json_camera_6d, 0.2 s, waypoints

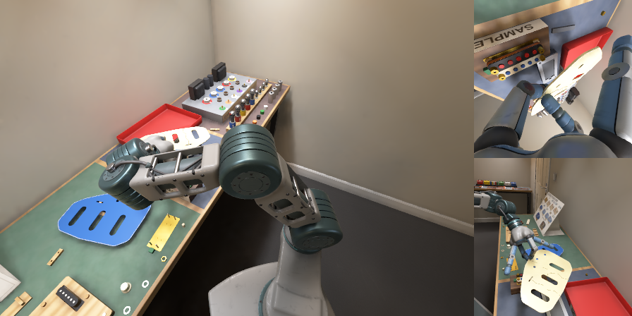R -235 -17 686, -7 -8 99, -6 -100 -8, 0, tips 0 -16 158, 124 0 138, 0 -13 130, -124 0 139. Base. Head -13 47. Camera 646, 0 -69 -73
{"arm": {"position": [-0.235, -0.017, 0.686], "rotation": [-0.996, 0.061, -0.064, -0.056, -0.995, -0.082], "gripper": 0.000, "thumb": [0.000, -0.016, 0.158], "index": [0.124, 0.000, 0.138], "middle": [0.000, -0.013, 0.130], "ring": [-0.124, 0.000, 0.139]}, "base": [0.000, 0.000, 0.000], "head": [-0.230, 0.813]}

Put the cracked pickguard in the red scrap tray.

{"arm": {"position": [-0.235, -0.017, 0.685], "rotation": [-0.996, 0.061, -0.064, -0.056, -0.995, -0.084], "gripper": 0.000, "thumb": [0.000, 0.017, 0.136], "index": [0.124, 0.000, 0.138], "middle": [0.000, -0.025, 0.120], "ring": [-0.124, 0.000, 0.138]}, "base": [0.057, 0.000, 0.000], "head": [-0.230, 0.813]}
